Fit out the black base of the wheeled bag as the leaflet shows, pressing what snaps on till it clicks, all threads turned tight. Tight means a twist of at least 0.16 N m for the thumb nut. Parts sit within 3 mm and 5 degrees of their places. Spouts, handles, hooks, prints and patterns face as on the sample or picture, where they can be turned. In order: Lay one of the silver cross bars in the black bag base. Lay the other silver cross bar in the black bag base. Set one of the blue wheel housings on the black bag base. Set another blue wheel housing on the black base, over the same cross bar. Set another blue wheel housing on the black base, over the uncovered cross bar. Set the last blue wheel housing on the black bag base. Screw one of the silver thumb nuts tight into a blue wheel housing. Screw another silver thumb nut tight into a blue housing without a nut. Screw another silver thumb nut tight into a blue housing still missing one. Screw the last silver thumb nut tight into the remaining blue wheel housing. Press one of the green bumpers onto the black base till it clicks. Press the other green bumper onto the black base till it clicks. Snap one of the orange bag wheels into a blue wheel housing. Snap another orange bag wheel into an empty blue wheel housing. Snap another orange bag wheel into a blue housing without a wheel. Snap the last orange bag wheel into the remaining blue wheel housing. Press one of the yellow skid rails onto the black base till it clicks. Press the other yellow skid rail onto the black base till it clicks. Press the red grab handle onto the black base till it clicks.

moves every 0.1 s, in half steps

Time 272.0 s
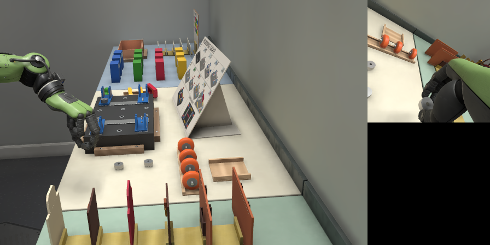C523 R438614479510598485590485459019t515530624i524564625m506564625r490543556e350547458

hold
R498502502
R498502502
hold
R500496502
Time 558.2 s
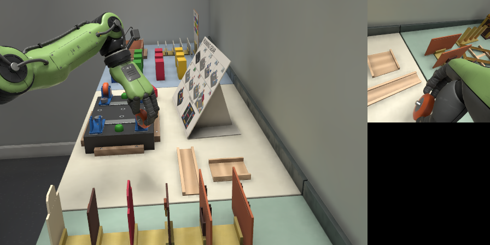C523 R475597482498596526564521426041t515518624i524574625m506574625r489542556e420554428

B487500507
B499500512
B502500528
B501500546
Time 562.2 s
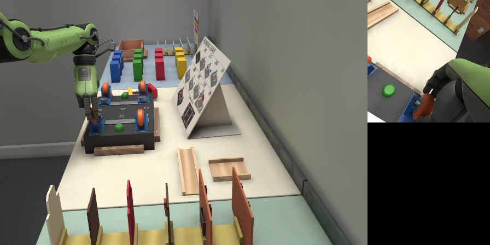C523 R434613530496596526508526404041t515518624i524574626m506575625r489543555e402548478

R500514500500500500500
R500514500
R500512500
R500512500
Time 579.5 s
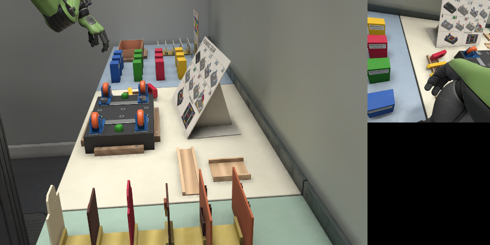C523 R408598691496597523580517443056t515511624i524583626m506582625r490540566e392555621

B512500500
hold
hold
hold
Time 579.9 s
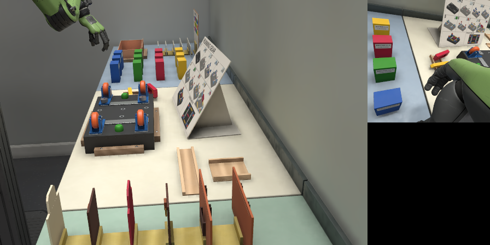C523 R408598694496597523580517443056t515511624i524583626m506582625r490540566e391555624

R509504490499498498500t500508500i500492500m500492500 B500500500
R523514483500494494500t500512500i500488500m500488500
R543524467498490490500t500512500i500488500m500488500
R560528450497486486500t500510500i500492500m500490500
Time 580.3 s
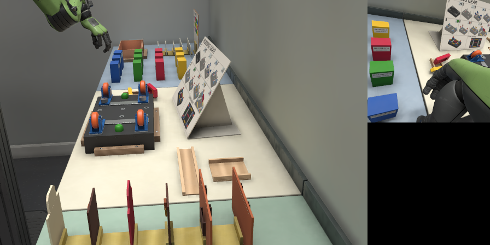C523 R413601690499597522583513446034t515522624i524571626m506571625r490540566e395555619

R570528437496480482500t500504500i500494500m500495500
R573526432496474482500t500503500i500495500m500497500
R572522430493470481500t500501500i500498500
R571520427491466482500t501506499i499496499m500496499r500500498
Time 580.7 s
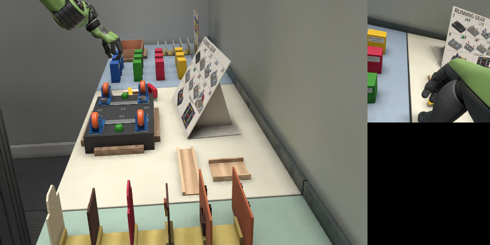C523 R429607676508598519592500461023t515527625i524565626m506565625r490540566e406550603

R567516423489460483500t500502499i500499499m500499499r500500501
R563516419486454486500t500501500m501500500r500500501
R552520416481446490500m500501501
R539528421477444496500i500501501
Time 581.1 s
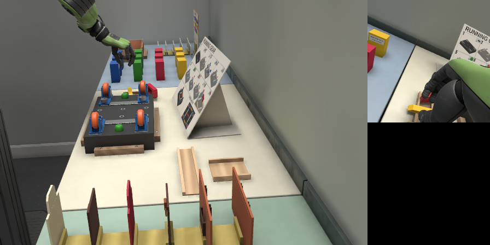C523 R441610660513598514599488490020t515529624i524564625m506564625r490540566e419536586

R523550442480458503500
R511570466484478508500
R501564487490492508500
R495542498496498506500
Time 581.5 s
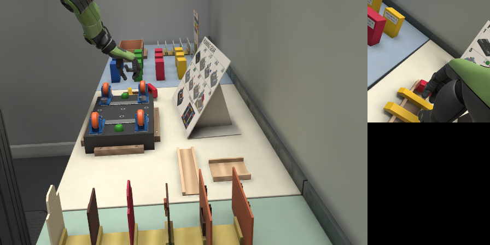C523 R445623649506600503598493518020t515529624i524565626m506564626r490540566e418535582

R496520501
hold
R500500500500500500500
hold
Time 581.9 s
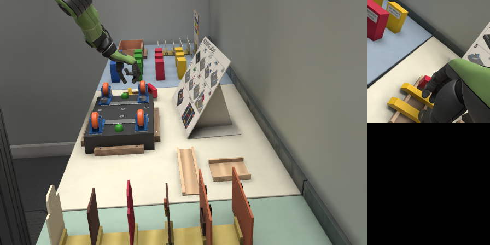C523 R445626649505600502598495518020t515529624i524565626m506564626r490540566e417537582

R498502501
R498508501498500501500
R499518503499500503500
R500530504500502504500
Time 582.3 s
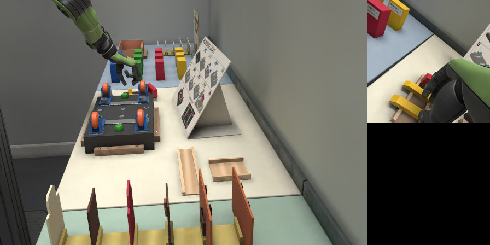C523 R445629650503600501598496518020t515529624i524565626m506564626r490540566e415539583

R501536504498502505500
R501534502497500503500
R500528500499498503500
R500520500499500503500
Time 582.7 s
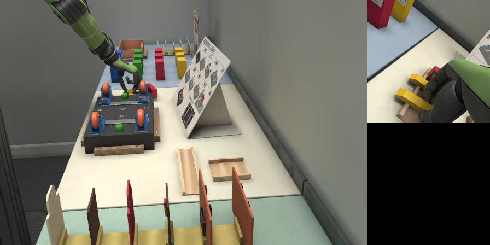C523 R445636650500600500598500518020t515529624i524565626m506564626r490540566e411544585

R499514498
R500506500501500502500
hold
R500500500500500500500
hold
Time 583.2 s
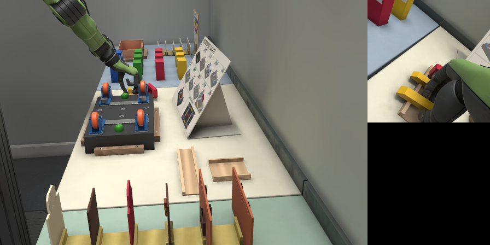C523 R445637650500600500598500517020t515529624i524565626m506564626r490540566e410545586

Rt500504500i500494500m500495500
Rt500505500m500494500
Rt500505500i500493499m500494499
Rt500499500i500495499
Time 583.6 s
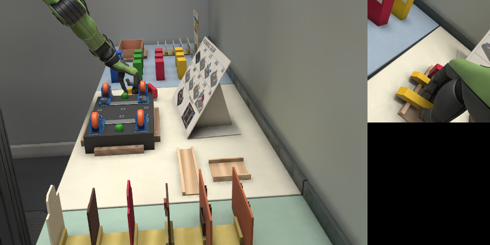C523 R445637650500600500598500517013t515531625i524559626m506559626r490540566e410545586

Rt500505499i499497499r500500499
Rt501510497i499496499m500497498r500500497
Rt501513496m500497498
Ri499495498m500495498r500500497
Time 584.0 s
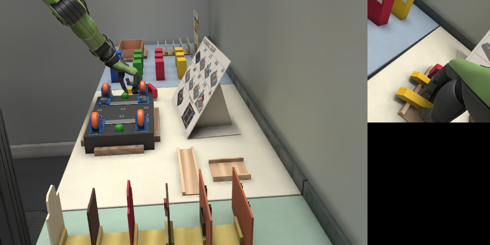C523 R445637650500600500598500517011t515533624i524559626m506559625r490540563e410545586

Ri499494498r500500497
Rt501510497r500500497
Rr500500497
R500498500
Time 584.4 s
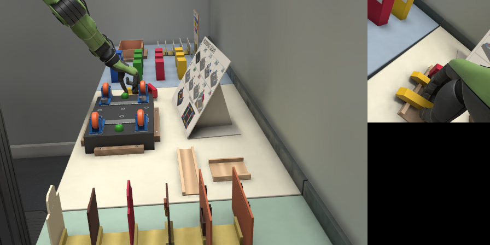C523 R445637650500600500598500517011t515533624i524559626m506559625r490540560e410545586

R500484500501500497500r500501497
R503468497500500496500
R518446478501496491500
R531432456500492487500r500501499
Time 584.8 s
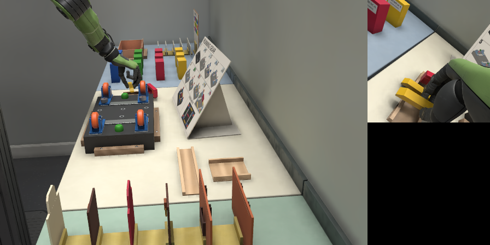C523 R447628647505600500598495519011t515533624i524559626m506559625r490541557e415540583

R527422441498486488500
R512422436495480491500
R485434437491476499500t502510497r500501499
R460450440488476507500
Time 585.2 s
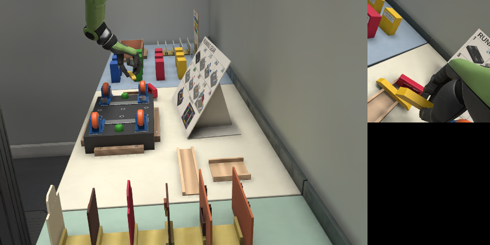C523 R448613634509600497594493534011t515533624i524559626m506559625r490543556e430514579

R456470452488482509500
R467486468490490508500
R482496481495496504500
R494500489
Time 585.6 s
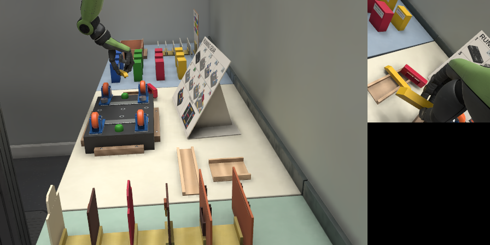C523 R442610628505600492591498541011t516533624i524559626m506559625r490543556e436500586

hold
hold
B500500499
B500500492
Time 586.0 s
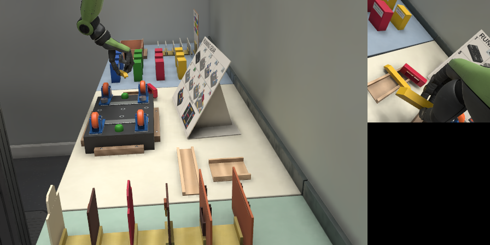C523 R442610627505600492591499541011t516533624i524559626m506559625r490543556e436500585

B500500478
B500500461
R500500496 B500500447
B500500437
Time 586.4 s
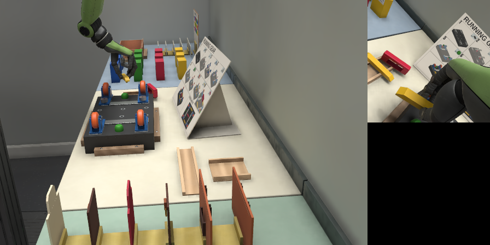C523 R447610611504600491596499529011t516533624i524559626m506559625r490543556e436501573

B500500430
B500500428
B500500430
B500500435
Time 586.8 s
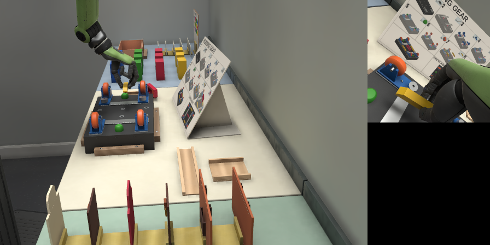C523 R451610582502600491600499508011t516533624i524559626m506559625r490543556e432500548

B500500443
B500500455
B500500470
B500500487
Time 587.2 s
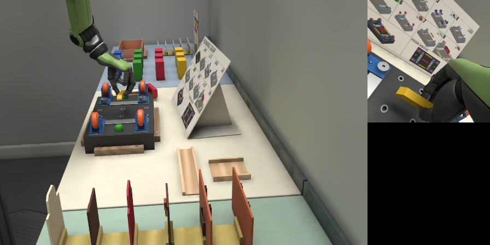C523 R451610566501600491600499497011t516533624i524559626m506559625r490543556e427500531

R499500504
hold
hold
hold
